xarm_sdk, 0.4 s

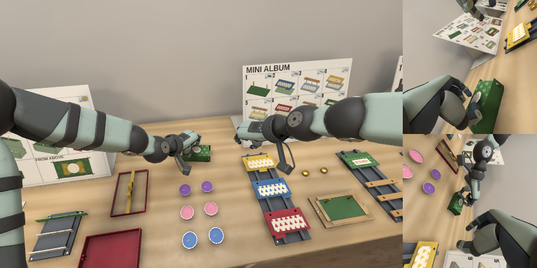R 467 -133 136, 32 -13 -94, 45 89 3, 15, tips 12 21 105, 13 59 106, 5 37 62, -8 34 55. L 523 24 45, 25 -17 -95, -79 53 -30, 7, tips 14 -25 90, 15 -53 92, 6 -37 62, -8 -34 56. Base. Head 0 46. Camera 134 -1 525, 69 0 -72, 0 -100 0
right.set_servo_cartesian([467.0, -133.2, 135.7, 178.2, 20.2, 152.4])
right.set_gripper_position(154)
right.move_thumb(12.3, 20.6, 104.8)
right.move_index(12.5, 58.6, 105.5)
right.move_middle(5.2, 36.9, 62.0)
right.move_ring(-8.2, 33.9, 55.2)
left.set_servo_cartesian([522.6, 24.5, 44.7, -162.4, -0.1, -123.8])
left.set_gripper_position(79)
left.move_thumb(14.4, -24.7, 90.4)
left.move_index(15.0, -53.1, 91.7)
left.move_middle(5.6, -36.6, 62.2)
left.move_ring(-8.3, -33.7, 55.5)
base.move(0.0, 0.0, 0.0)
head.move(0.0, 45.9)

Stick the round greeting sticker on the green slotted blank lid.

right.set_gripper_position(155)
right.move_thumb(12.5, 21.1, 104.4)
right.move_index(12.4, 57.8, 105.2)
right.move_middle(5.2, 36.6, 61.7)
right.move_ring(-8.2, 33.8, 54.6)
left.set_servo_cartesian([522.8, 24.4, 39.7, -163.7, -0.1, -123.8])
left.set_gripper_position(75)
left.move_thumb(14.4, -25.7, 90.2)
left.move_index(15.0, -53.2, 91.7)
left.move_middle(5.6, -36.6, 61.7)
left.move_ring(-8.2, -33.7, 55.7)
base.move(0.1, 0.0, 0.0)
